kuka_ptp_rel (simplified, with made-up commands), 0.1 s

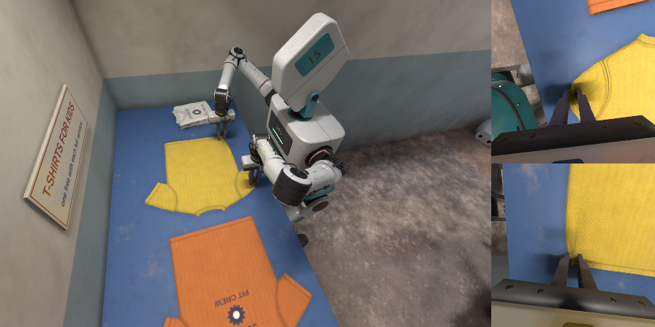R joints 129 63 -124 133 -77 80 -23, 327 -255 14, 0 0 -100, 100 -6 0, 18. L joints 122 24 -107 134 110 -68 8, 261 67 14, 0 -1 -100, 100 -7 0, 20. Torso joints 206. Base. Camera 564 619 858, -27 -60 -76, -94 33 8

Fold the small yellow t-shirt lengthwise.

R: PTP_REL {A1 -0.19, A2 -0.09, A3 -0.07, A4 -0.12, A5 -0.16, A6 -0.15, A7 -0.04}
R: GRIP(13.7)
L: PTP_REL {A1 -0.10, A2 0.03, A3 -0.05, A4 -0.29, A5 0.00, A6 -0.09, A7 -0.30}
L: GRIP(13.8)
